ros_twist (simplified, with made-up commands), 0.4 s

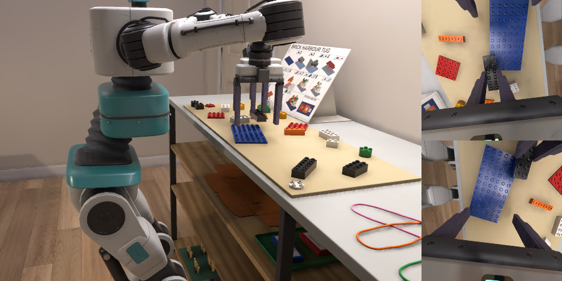R 390 -122 929, 1 1 -100, 99 -11 0, 110. L 455 15 933, 0 0 -100, -99 13 0, 24. Base. Camera -69 -1141 1204, 28 91 -29, 96 -29 1

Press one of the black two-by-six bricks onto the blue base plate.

right_twist: {linear: {x: 0.008, y: -0.262, z: 0.025}, angular: {x: -0.01, y: 0.01, z: 0.81}}
right_gripper: {position: 0.110}
left_twist: {linear: {x: -0.150, y: -0.085, z: -0.018}, angular: {x: 0.00, y: 0.00, z: -0.31}}
left_gripper: {position: 0.013}
cmd_vel: {linear: {x: 0.000, y: 0.000}, angular: {z: 0.000}}
